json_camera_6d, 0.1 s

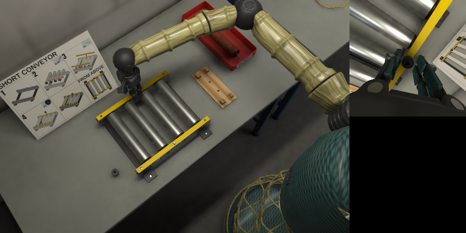R -180 -109 1433, 0 42 91, -80 -54 25, 39. Base. Camera 1371, -1 -41 -91
{"arm": {"position": [-0.180, -0.109, 1.433], "rotation": [-0.599, 0.728, -0.334, -0.801, -0.544, 0.251], "gripper": 0.039}, "base": [0.000, 0.000, 0.000]}

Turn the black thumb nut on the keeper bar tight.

{"arm": {"position": [-0.181, -0.109, 1.433], "rotation": [-0.195, 0.892, -0.409, -0.981, -0.176, 0.082], "gripper": 0.039}, "base": [0.000, 0.000, 0.000]}
